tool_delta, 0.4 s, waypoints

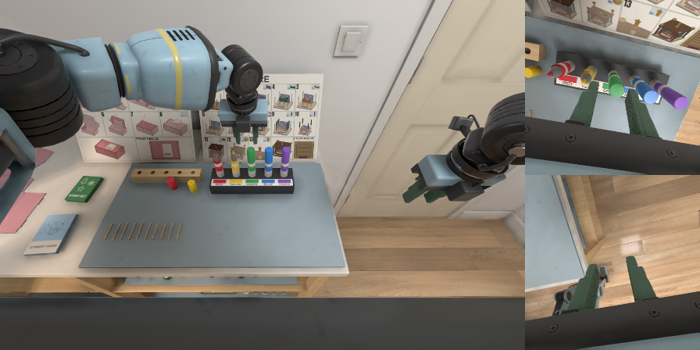R 332 379 258, 0 99 17, 100 0 0, 36. L -44 397 462, 0 98 18, 100 0 -1, 36. Base. Head 0 50. Camera 1396, 0 77 64, 100 0 0

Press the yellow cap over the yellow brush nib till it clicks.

R500499499500500500500 L486420492500498500500 B500500500
